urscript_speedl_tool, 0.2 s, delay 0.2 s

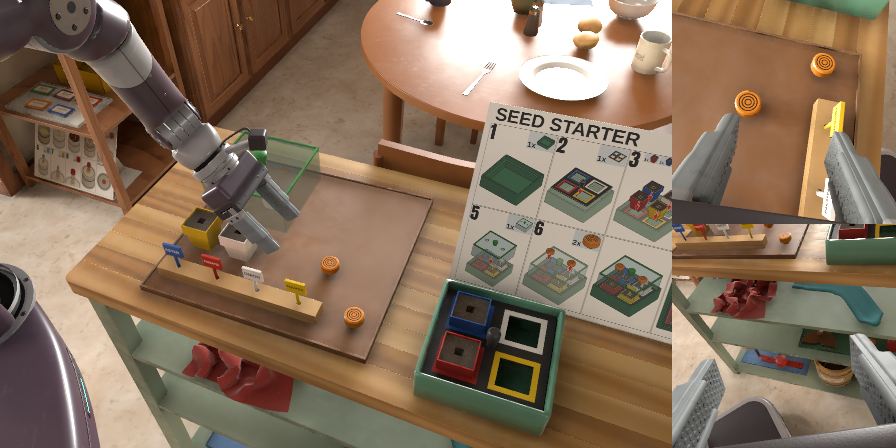R -22 585 66, -1 50 86, 100 4 -1, 94. L -114 637 633, 61 76 -23, -35 0 -94, 65. Base. Camera 1609, -3 71 71, 100 4 0

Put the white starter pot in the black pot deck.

speedl(in_tool([0.000, 0.000, 0.000, 0.00, 0.00, 0.00]), a=5) # right
rq_move(0) # right
speedl(in_tool([-0.184, -0.057, -0.109, 0.05, 0.00, -0.02]), a=5) # left
rq_move(79) # left
set_base([0.000, 0.000, 0.00])
